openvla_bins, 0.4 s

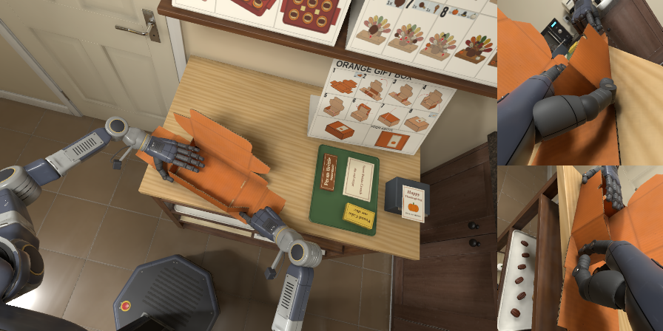R 32 189 955, -10 10 99, -76 -65 -1, 0, tips 33 78 94, 29 110 121, 5 40 64, -10 38 58, -22 37 54. L -241 1 1015, 37 40 84, -87 -16 46, 72, tips 77 -62 92, 26 -143 97, 4 -153 102, -17 -144 98, -41 -124 84. Base. Camera 1876, 9 -35 -93

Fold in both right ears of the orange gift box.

97 90 146 108 96 112 0 128 128 128 128 128 128 128 128 128 128 128 128 128 128 128 128 128 128 128 128 128 186 128 128 128 128 128 128 128 128 128 128 128 128 128 128 128 128 128 128
